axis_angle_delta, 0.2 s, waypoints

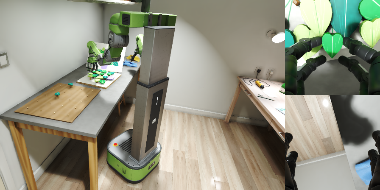R 410 -430 135, 0 1 -100, 97 24 0, 126, tips 18 -74 147, 18 74 147, -18 74 147, -18 -74 147. L 612 31 62, 1 0 -100, -17 99 0, 31, tips 18 23 147, 18 -24 147, -18 -19 145, -18 19 145. Base. Camera -820 1069 714, 53 -72 -45, -77 -63 10

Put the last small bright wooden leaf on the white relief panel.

right position: 0.0 0.0 0.0; rotation: -0.89 0.46 0.01 0.1
left position: 0.1 0.0 0.0; gripper: 3.0; index: 0.0 -0.1 0.1; middle: 0.0 0.0 0.0; ring: 0.0 0.0 0.0
base: 0.0 0.0 0.0
